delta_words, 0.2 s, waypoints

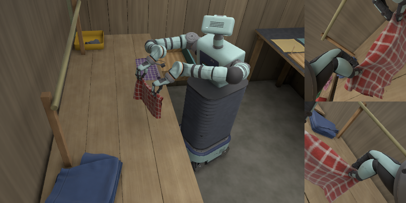R -46 862 1206, -21 97 -14, -85 -25 -47, 0, tips 11 27 104, 18 38 104, 4 40 106. L 46 863 1060, -21 97 -13, 91 24 33, 0, tips 13 -29 105, 18 -42 105, 3 -40 105. Base. Camera 1893, 2 66 75, 100 -4 0

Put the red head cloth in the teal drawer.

R right 2 up 1 away 2 tipaway 0t507539479i496476484m501485491 L right 2 up 2 away 2 tipaway 0t505462477i497526484m501513493 B475501484
